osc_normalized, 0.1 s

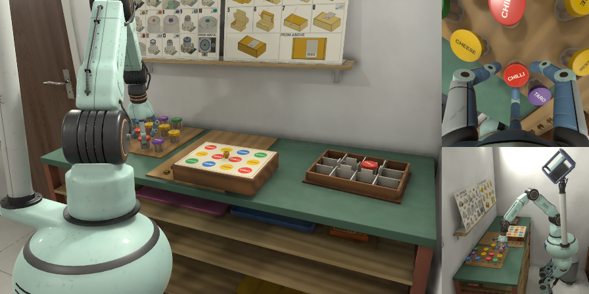R 464 290 54, 13 11 -99, 18 -98 -9, 56, tips 0 -36 147, 32 18 147, -31 18 147. Base. Camera -570 -589 535, 82 44 -37, 45 -89 -5

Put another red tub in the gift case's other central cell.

[0.000, -0.001, -0.004, 0.000, 0.000, 0.000, 0.29, 0.000, 0.036, 0.000, -0.024, -0.016, 0.000, 0.028, -0.015, 0.000, 0.000, 0.000, 0.000]
